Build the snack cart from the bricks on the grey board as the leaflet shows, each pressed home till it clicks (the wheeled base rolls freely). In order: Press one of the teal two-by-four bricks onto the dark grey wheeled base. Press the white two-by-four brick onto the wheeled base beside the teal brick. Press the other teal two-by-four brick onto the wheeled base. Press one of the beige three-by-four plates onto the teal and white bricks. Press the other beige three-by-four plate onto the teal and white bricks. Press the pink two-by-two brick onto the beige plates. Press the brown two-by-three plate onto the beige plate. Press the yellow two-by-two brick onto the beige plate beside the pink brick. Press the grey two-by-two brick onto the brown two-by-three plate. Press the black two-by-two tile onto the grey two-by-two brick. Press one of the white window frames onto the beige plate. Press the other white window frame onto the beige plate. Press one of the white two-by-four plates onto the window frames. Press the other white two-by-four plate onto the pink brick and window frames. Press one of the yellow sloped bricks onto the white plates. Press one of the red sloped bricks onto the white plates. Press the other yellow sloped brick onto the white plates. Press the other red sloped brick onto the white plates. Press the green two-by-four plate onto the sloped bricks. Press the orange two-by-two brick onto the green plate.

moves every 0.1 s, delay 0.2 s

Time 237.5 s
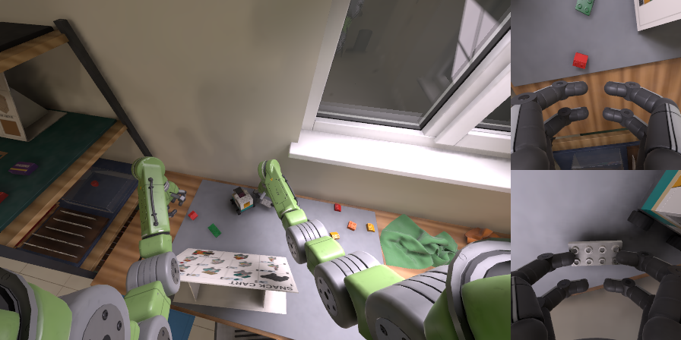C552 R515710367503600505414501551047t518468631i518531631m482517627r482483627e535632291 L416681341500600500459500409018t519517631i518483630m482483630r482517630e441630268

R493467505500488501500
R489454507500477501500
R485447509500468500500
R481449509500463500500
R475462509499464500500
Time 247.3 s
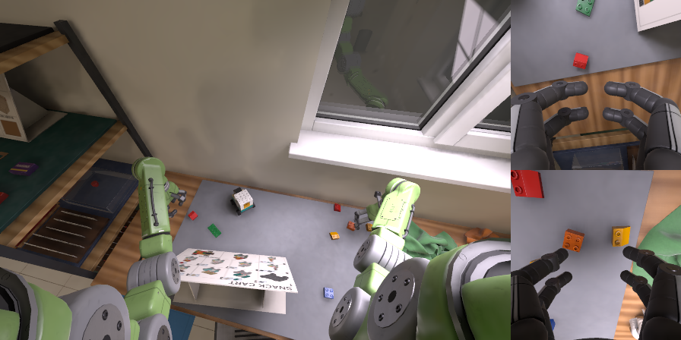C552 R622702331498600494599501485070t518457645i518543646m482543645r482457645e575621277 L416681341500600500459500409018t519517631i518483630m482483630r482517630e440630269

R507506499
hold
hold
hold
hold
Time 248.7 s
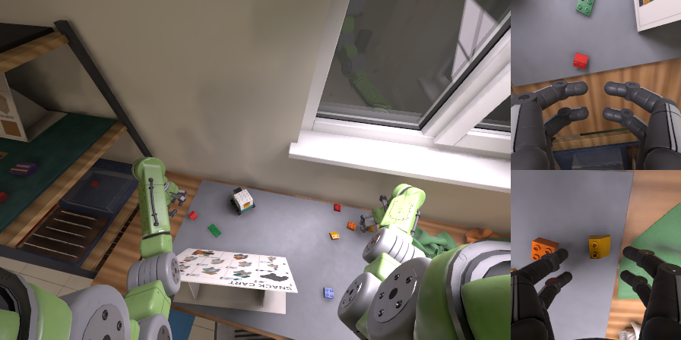C552 R629708331499600495599500485070t518457645i518543646m482543645r482457645e580621280 L416681341500600500459500409018t519517631i518483630m482483630r482517630e440630269

R499500499t500512487i500489486m500489486r500511486
Rt500511490i500489489m500489490r500511490
R499500499i500490494m500490495r500510495
R500500499i500490498m500490498r500510498
Rt500502499i500489499m500488499r500512499
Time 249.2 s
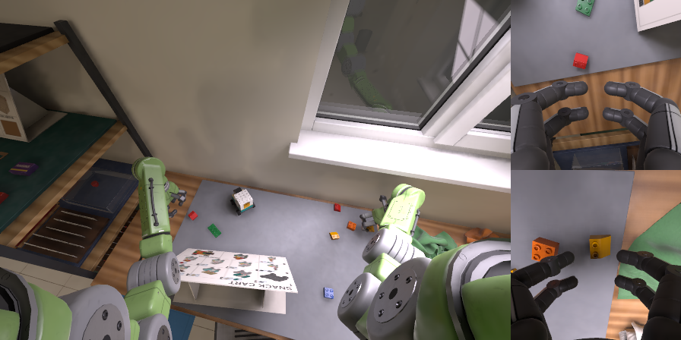C552 R629708331499600495599500485046t518469633i518531633m482531632r482469632e580621280 L416681341500600500459500409018t519517631i518483630m482483630r482517630e440630269

R499500499t500503499i500488500m500488500r500512500
Rt500506499i500489500m500489500r500510500
R499500498t500511500i500495500m500495500r500505500
Rt500512500i500496500m500496500r500504500
R499500499t500511500r500502500
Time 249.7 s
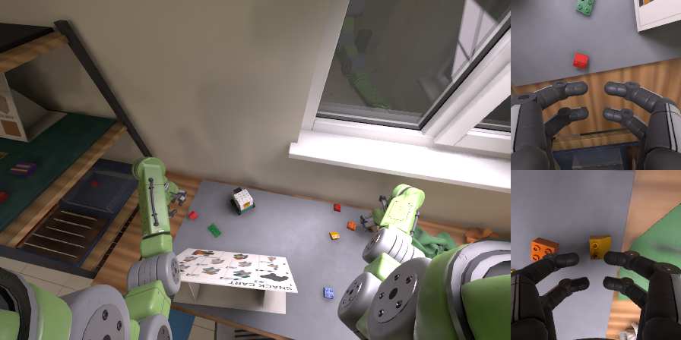C552 R629708331499600495599500485025t518475631i518516631m482515631r482485631e580622280 L416681341500600500459500409018t519517631i518483630m482483630r482517630e440630269

Rt500499499i500495498m500495498r500505498
R499500499t500499500i500499500m500499500r500501500
Rt501500500i500499500m500499500r500501500
Rt500505498i500497498m500497498r500503498
R500500499t500503500i500501500m500502500r500499500
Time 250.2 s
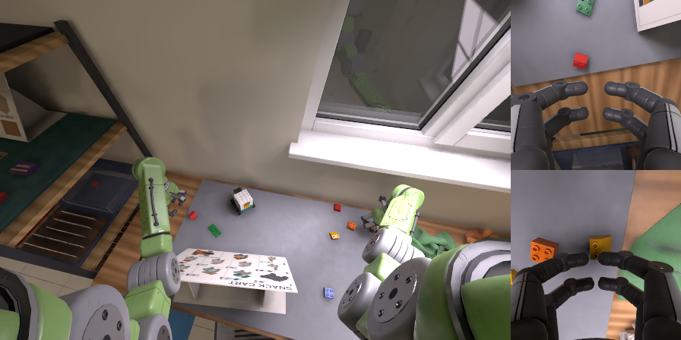C552 R629709331499600495599500485010t518484630i518510630m482510630r482490630e580622280 L416681341500600500459500409018t519517631i518483630m482483630r482517630e440630269

Rt500502501
R499501498t500501501
R498504498i500501501m500501501
R498507498500501499500r500499501
R499508499
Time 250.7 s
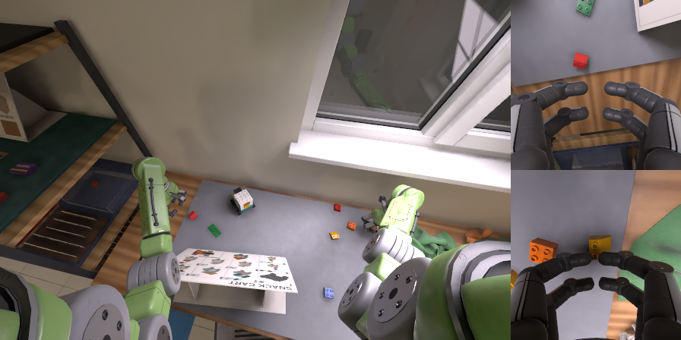C552 R629709330499600495599500485007t518488631i518511630m482511630r482489630e580622280 L416681341500600500459500409018t519517631i518483630m482483630r482517630e440630269

R500508499
R500506499
R500503499
R499501499
hold
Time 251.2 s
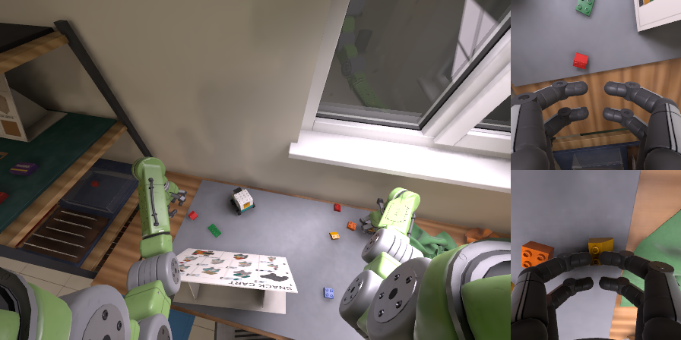C552 R629714330500600495599500484007t518489630i518511630m482511631r482489631e581623280 L416681341500600500459500409018t519517631i518483630m482483630r482517630e440630269

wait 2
Rt500502500i500497500m500497500r500503500
R500500498t500505500i500495500m500495500r500505500
Rm500495500r500505500
Rt500501501i500495501m500495500r500505500
Rt500501499i500497498m500498498r500502498
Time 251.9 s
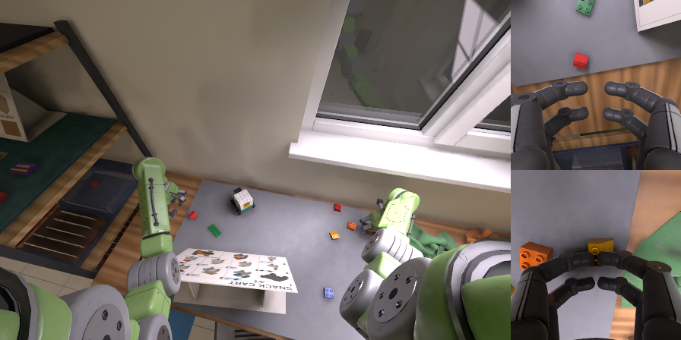C552 R629714330500600495599500484002t518491630i518509631m482508631r482492631e581623280 L416681341500600500459500409018t519517631i518483630m482483630r482517630e440630269

Rt500503497i500493496m500495496r500505496
Rt500506495i500490493m500492493r500509493
hold
Rt500507496m500491495r500509495
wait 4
R499499499
R499497499
R500492499
R500487499
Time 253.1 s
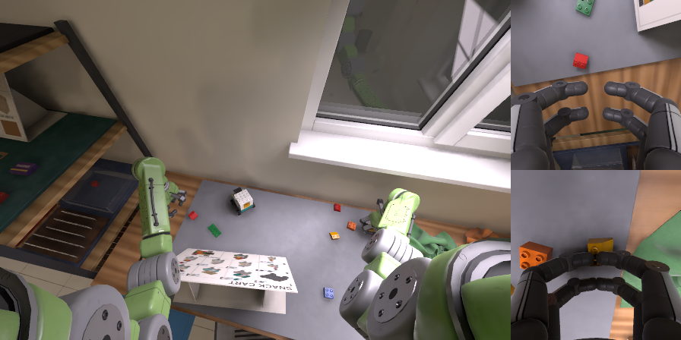C552 R629714330500600495599500484001t518491630i518508631m482506629r482494629e581623280 L416681341500600500459500409018t519517631i518483630m482483630r482517630e440630269

R499485499
R499486499
R500491499
hold
hold
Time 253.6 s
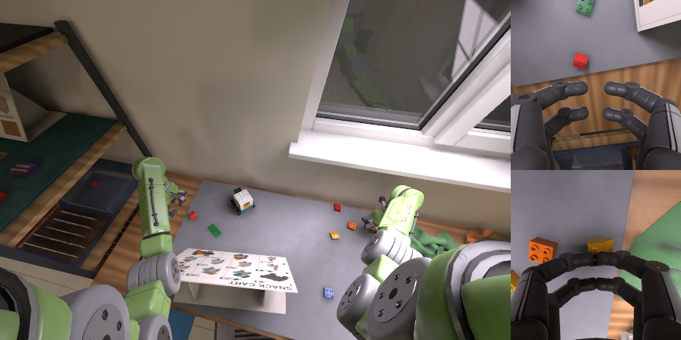C552 R629708330500600495599499485001t518491630i518508631m482506629r482494629e579622279 L416681341500600500459500409018t519517631i518483630m482483630r482517630e440630269

hold
R493494499
R484488499
R471478499
R459469498
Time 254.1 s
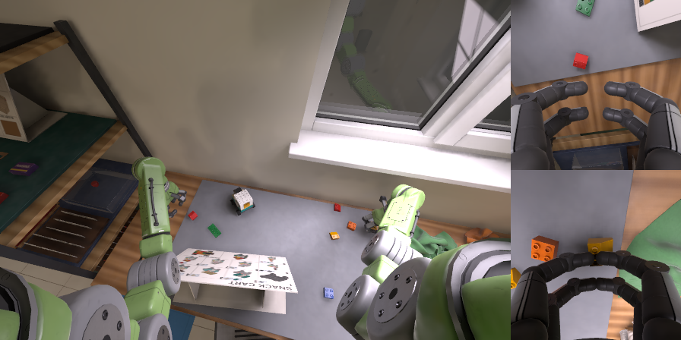C552 R628707330500600495599500485001t518491630i518508631m482506629r482494629e578622278 L416681341500600500459499409018t519517631i518483630m482483630r482517630e440630269

R450463498
R445461499
R444461501
R443463503
R441468507
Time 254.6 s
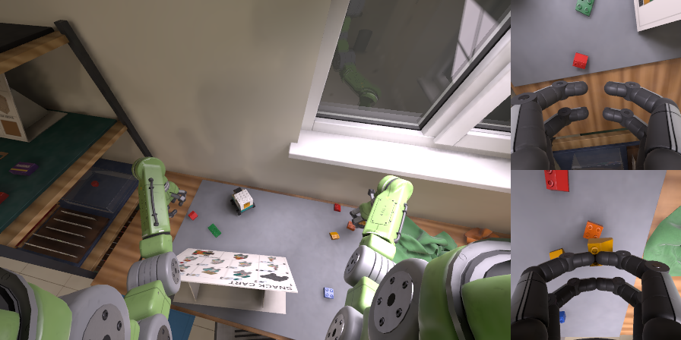C552 R607691330501600496599499485001t518491630i518508631m482506629r482494629e564621269 L416681341500600500459499409018t519517631i518483630m482483630r482517630e440630269

R439473510
R437483513
R434493515
R433498515500497502500
R433499513500493501500
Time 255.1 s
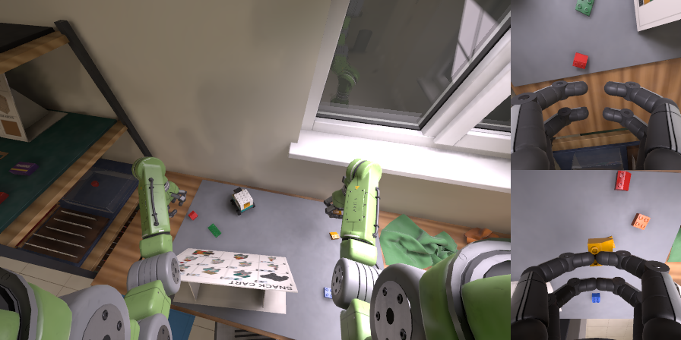C552 R576676334501600495599499485001t518491630i518508631m482506629r482494629e554618263 L416681341500600500459499409018t519517631i518483630m482483630r482517630e440630269

R433500514500488501500
R433501516500484501500
R435501519500481501500
R436502522500479501500
R436506524501479501500
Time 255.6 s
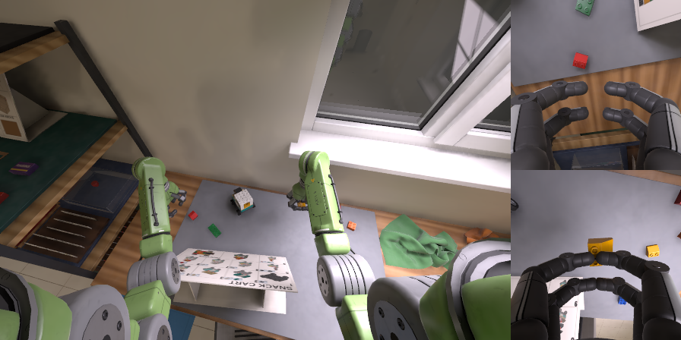C552 R541676342501600495600499500001t518491630i518508631m482506629r482494629e547618268 L416681341500600500459500409018t519517631i518483630m482483630r482517630e440630269

R436510524501479501500
R437512523501480501500
R439512521501482501500
R446512518501486501500
R456510515501491501500
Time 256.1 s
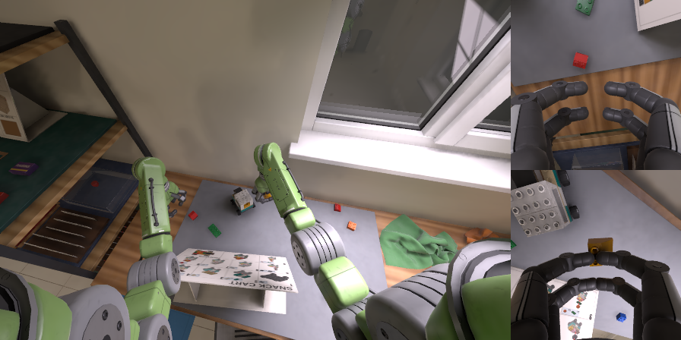C552 R508680353504600495593498536001t518491630i518508631m482506629r482494629e534616284 L416681341500600500459500409018t519517631i518483630m482483630r482517630e441630269

R469506511501495502500
R481503507
R492502503
hold
R501499499
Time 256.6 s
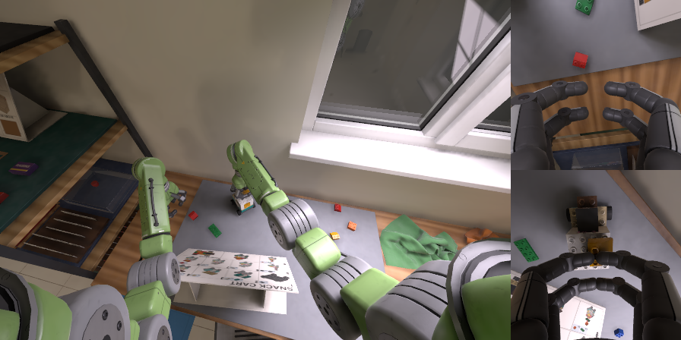C552 R488685360504600496587499550001t518491630i518508631m482506629r482494629e522612295 L417681341500600500459500409018t519517631i518483630m482483630r482517630e441630268

Rt500506497m500493496r500507496
Rt500504498i500494496m500496498r500504498
Rt500503499i500495497m500497499r500503499
hold
R502499499t500503498
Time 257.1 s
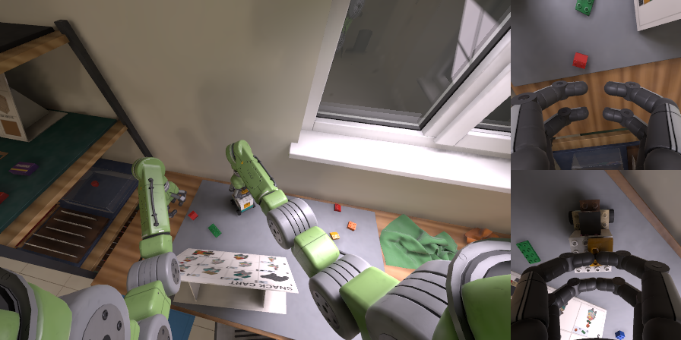C552 R487685361503600496587499550001t518491631i518508631m482506629r482494630e522612296 L416681341500600500459500409018t519517631i518483630m482483630r482517630e441630269

hold
hold
hold
R502501498
R503503498
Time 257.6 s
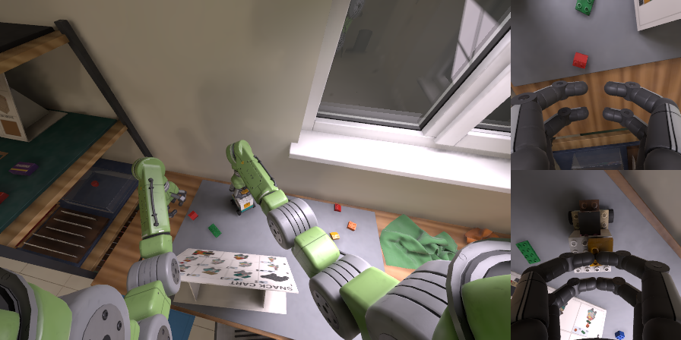C552 R487685361503600496587499550001t518491631i518508631m482506630r482494630e522612296 L416681341500600500459500409018t519517631i518483630m482483630r482517630e441630269

R503503498
R502502499
R501502499
R501502499
R501503498
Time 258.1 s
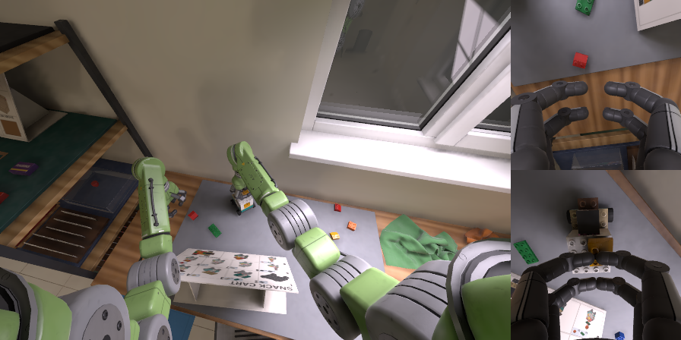C552 R488687361503600496587499550001t518491631i518508631m482506630r482494630e522613295 L416681341500600500459500409018t519517631i518483630m482483630r482517630e441630269

R501503498
R502506497
R502509497t500504498i500494496m500496497r500505497
R503511497i500493496m500494497
R503513497499501500500t500506498i500493497m500493496r500507496
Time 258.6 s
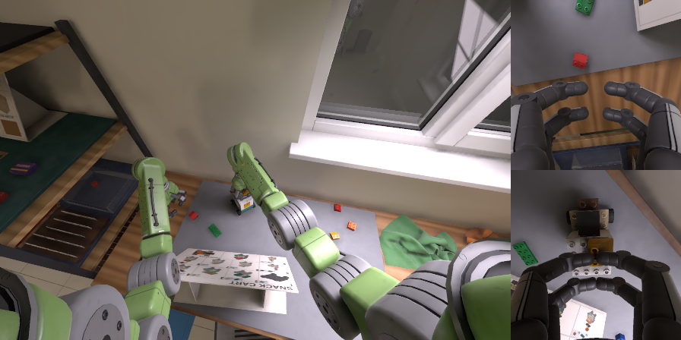C552 R488688361503600497587499550001t518491630i518508630m482506630r482494630e522613296 L416681341500600500459500409018t519517631i518483630m482483630r482517630e441630269

R504516496t500506498i500491497r500507496
R504518495t500507498i500489496m500492495r500508495
Rr500509495
hold
R504512494
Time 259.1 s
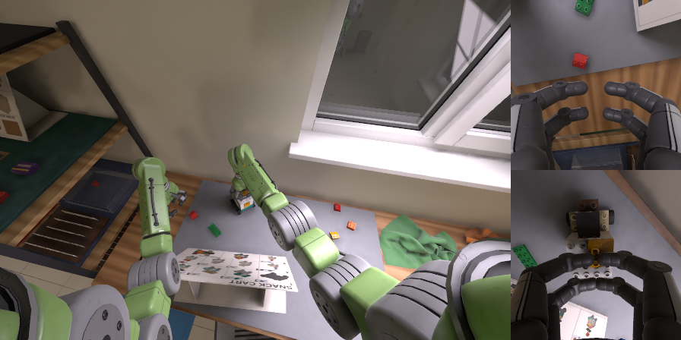C552 R487689362501600499587499549002t518491628i518509628m482506630r482494630e522614296 L416681342500600500459500409018t519517631i518483630m482483630r482517630e440630270

R504507495
R503503497
R502499498
R502499498
Rt500507496i500489494m500491495
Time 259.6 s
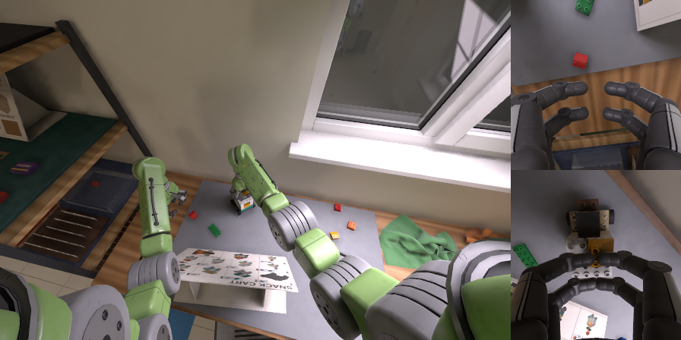C552 R488689361502600498587500549002t518491629i518509629m482506630r482494630e523614296 L416681342500600500459500409018t519517631i518483630m482483630r482517630e441630270

hold
hold
hold
hold
hold
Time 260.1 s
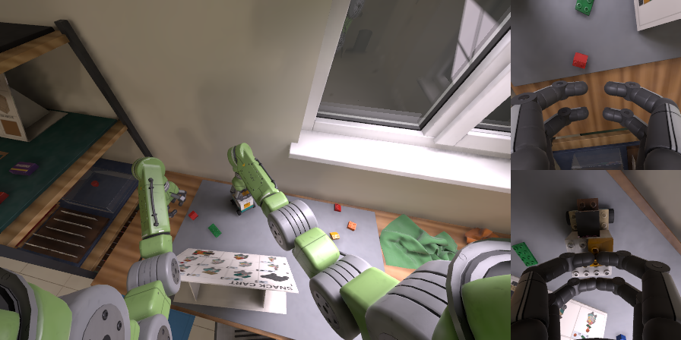C552 R488688361503600496587500549001t518491630i518508630m482506630r482494630e522614295 L416681341500600500459500409018t519517631i518483630m482483630r482517630e441630269

hold
hold
hold
Rt500506497i500491495m500493496r500507496 L501496506t500503500i500498500m500497500r500502500
Rt500502499i500496499m500497499r500503499 L501494513500497500500t500508500i500492500m500492500r500508500
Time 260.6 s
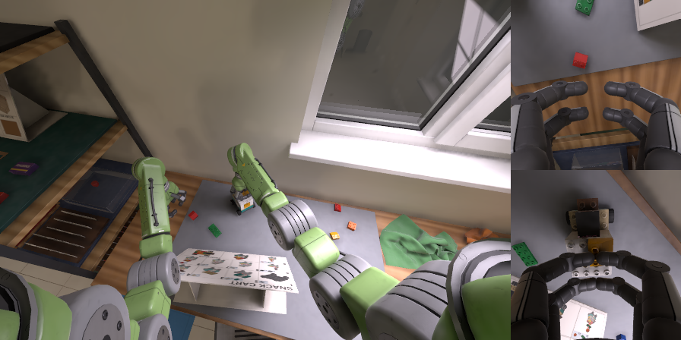C552 R488688361503600496587500549001t518491630i518508630m482506630r482494630e522614295 L416681341500600500459500409018t519517631i518483630m482483630r482517630e441630269

R501500499t500499500i500501500m500501500r500499500 L503492519501484501500
R501498499 L504493521501471502500
R501495499t500498500i500503500m500502500r500498500 L507495520501463502500m500497500
R501492499t500496500i500504500m500505500r500495500 L510497516500460502500
R501488499m500505500r500495500 L513499508500459503500
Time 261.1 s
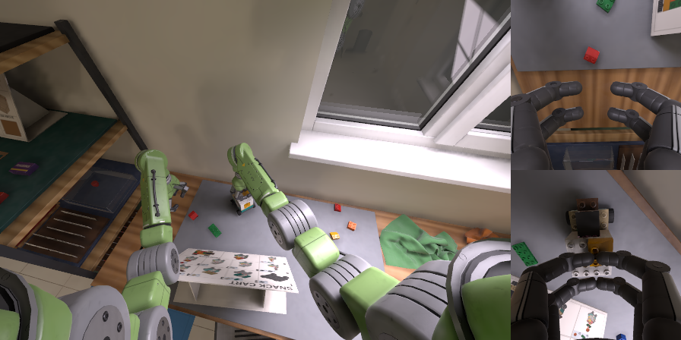C552 R488688361503600496587500549002t518491630i518509630m482507630r482493630e522613295 L417679348499600500480500402033t519524631i518476630m482476630r482524630e440627275

R503486497 L515500500500459503500
R514486493 L514506494500459502500
R528488487500501500500r500499500 L510510493499458502500
R543488481500508500500 L507513494499458502500
R554487477500516500500 L505514495499459502500
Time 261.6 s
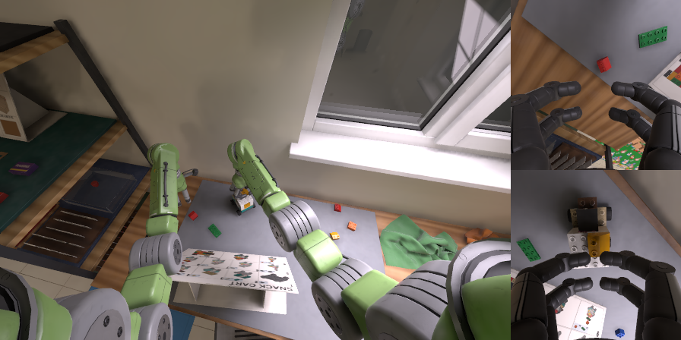C552 R490683359503600496587500549010t518487630i518512631m482512630r482488630e524613293 L423680352495600497552499414034t519525631i518475630m482475630r482525630e442623278

R561488474501522500500 L505515495498459502500
R563490473501526500500 L504514496498459501500
R563495472500529500500 L503515496498459501500
R563500472500530500500 L502516496498459500500e496501506
R562508473500530499500 L502517496498459500500
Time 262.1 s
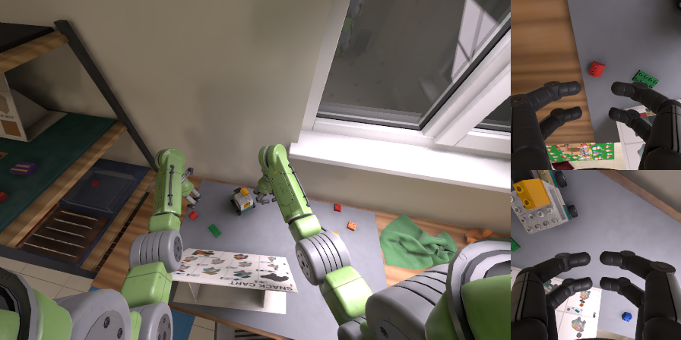C552 R517676348500600498598500522010t518487630i518513631m482512630r482488630e539618276 L425687350498599490596500473034t519525631i518475630m482475630r482525630e442620280

R560516474501529499500 L501517496498459500500
R558523474501526499500 L501518496498459499500
R555529475500522499500 L502520496498460499500
R547529479500515499500 L502523495499466499500
R537526483500508499500 L502523495499474499500
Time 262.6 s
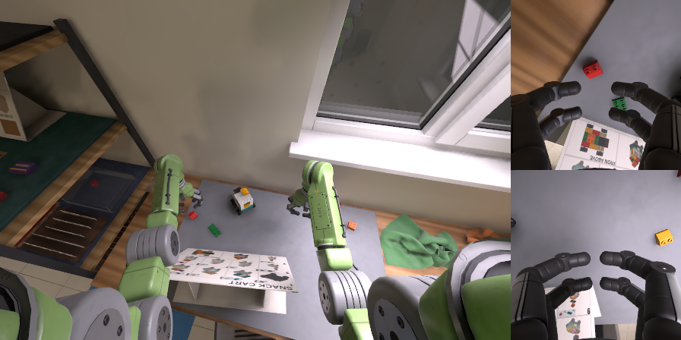C552 R549681335499600500596501471010t518487630i518513631m482512630r482487630e549624258 L426696348507599487588500547034t519525631i518475630m482475630r482525630e440619283

R525519488500503499500 L502520496500485500500
R516512493 L501514497
R508506497 L501508497
hold
hold
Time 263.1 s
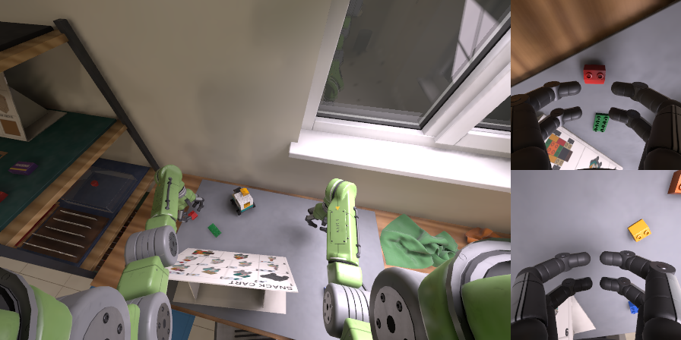C552 R566693328499600500590501457010t518487630i518513631m482512630r482487630e550628252 L427707347513598489563500577034t519525631i518475630m482475630r482525630e438621283

hold
hold
hold
R499499498
hold
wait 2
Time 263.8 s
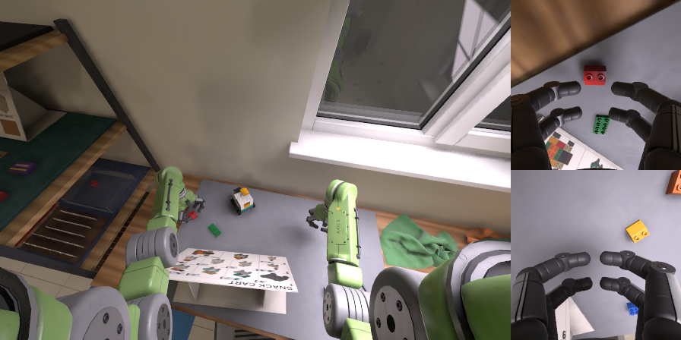C552 R566693328500600500590500457010t518487630i518513631m482512630r482487630e550628252 L427708346513599489564500577034t519525631i518475630m482475630r482525630e438622282

L501502498
L502505497500500499500
L502508496
L501508497
L501508498500499500500
L501507499
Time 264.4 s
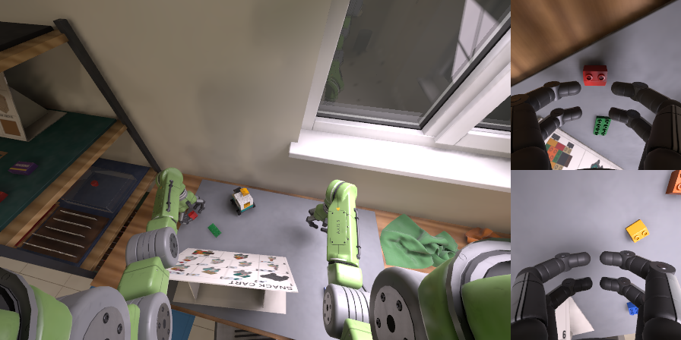C552 R566693328500600500590500457010t518487630i518513631m482512630r482487630e550628252 L428710346514598489564500577034t519525631i518475630m482475630r482525630e438623282

L500506498
L500504499
L500502499
hold
hold
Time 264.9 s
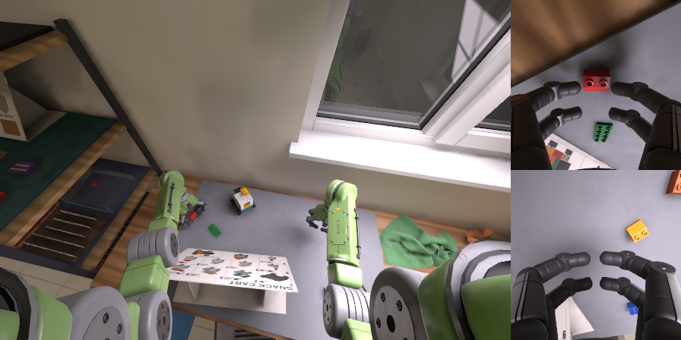C552 R566693328500600500590500457010t518487630i518513631m482512630r482487630e550628252 L428713345514598489563500578034t519525631i518475630m482475630r482525630e438623283

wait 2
Lt500493500i500505500m500505500r500495500
Lt500488500i500511500m500511500r500489500
Li500511500m500511500r500489500
L500500498t500500499i500502499m500501499r500499499
Lt500500497i500505496m500499498r500501498
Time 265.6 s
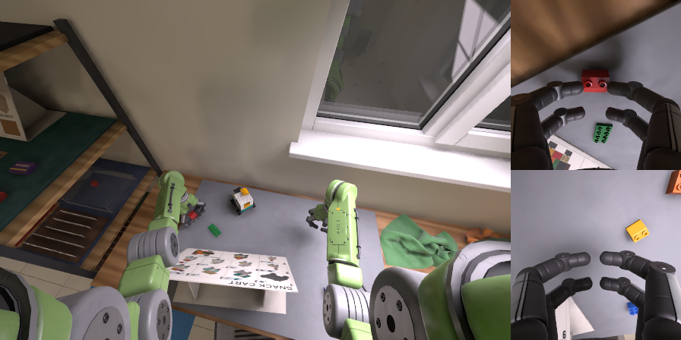C552 R566693328500600500590500457010t518487630i518513631m482512630r482487630e550628252 L428713346514598489563500578026t519520632i518478631m482481631r482519630e438623283

hold
Lt499495498i500507498m500503499r500497499
Li500506499
hold
hold
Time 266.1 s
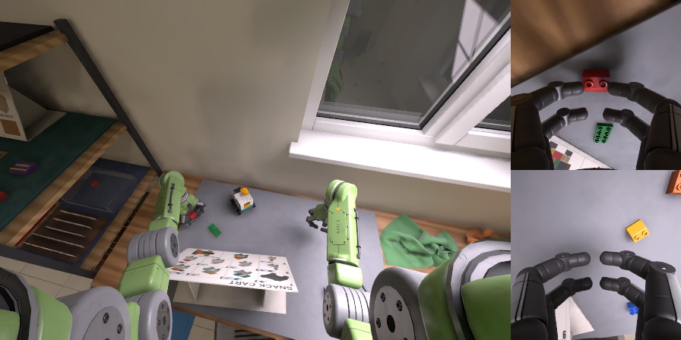C552 R566693328500600500590500457010t518487630i518513631m482512630r482487630e550628252 L428714345514598489563500578026t518520630i518479630m482483629r482516629e438624283

L500500499t500494498i500508497m500502499r500498499
L500499499
L500496499t501493497i500510496m500503499r500497499
L500491498i500511496m500503499r500497499
L501487499t500491496i500514495m500505499r500495499
L501485499
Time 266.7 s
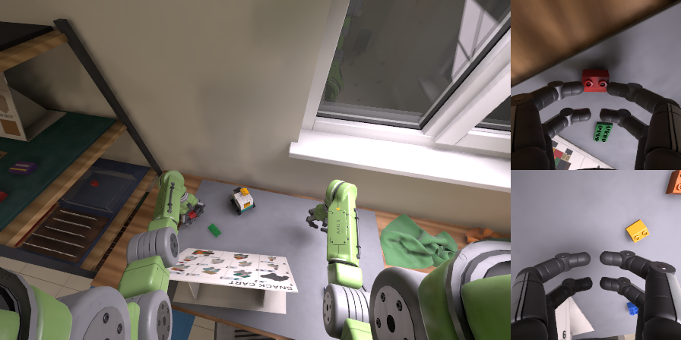C552 R566693328500600500590500457010t518487630i518513631m482512630r482487630e550628252 L428712345514598489563500578025t518520631i518478631m482487628r482513628e438623282

L500488499
hold
L500498499
L500499500
hold
